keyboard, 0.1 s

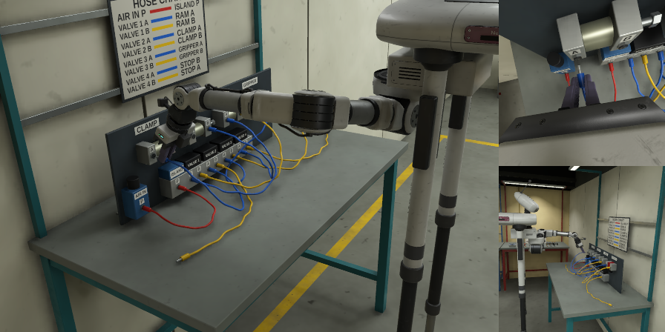R -264 566 1357, -41 86 29, 58 0 82, 12. Base. Camera 769, -2 41 91, 100 4 0

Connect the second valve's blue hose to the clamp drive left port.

> a3 w2 x12
